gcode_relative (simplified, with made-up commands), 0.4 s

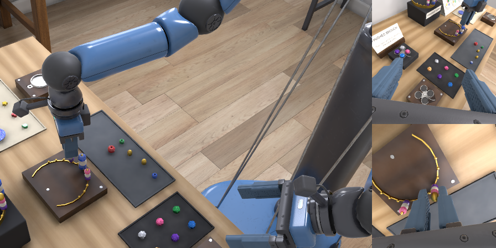R 649 -194 73, 0 0 -100, -17 -98 0, 17. L 492 190 222, 57 -63 -53, -74 -67 0, 94. Base. Camera 858 444 861, -44 -54 -72, -84 53 12

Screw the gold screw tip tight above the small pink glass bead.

T1 G91 G1 X-0.1 Y-0.4 Z-0.4 A-0.1 B0.1 C0.2 S7.0
